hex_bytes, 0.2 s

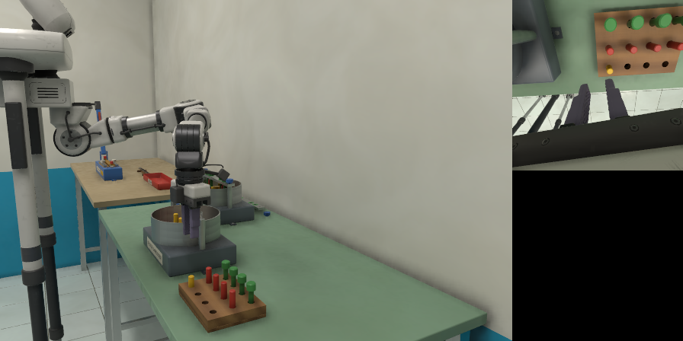R -155 314 948, 0 100 0, 61 0 -79, 24. Base. Camera 1290, 0 17 99, 100 -1 0

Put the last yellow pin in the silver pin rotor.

7868B498E7FB7EB78CC8E800800800
